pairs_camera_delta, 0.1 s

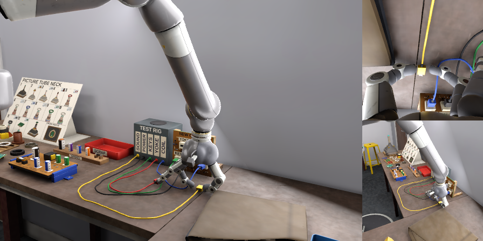R 56 220 1046, -3 94 34, -91 -16 38, 28, tips 0 -27 158, 30 125 157, 0 25 160, -30 125 157. Base. Camera 465, 3 -97 -23

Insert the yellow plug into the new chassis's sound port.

position x=+0 y=+6 z=+1 rotation rx=+0.1 ry=+0.0 rz=-0.2 grip=+1 thumb thumb_x=+0 thumb_y=+0 thumb_z=+0 index index_x=+0 index_y=+1 index_z=+0 middle middle_x=+0 middle_y=+0 middle_z=+0 ring ring_x=+0 ring_y=+0 ring_z=+0 | base forward=+0 left=+0 turn_left=+0.0
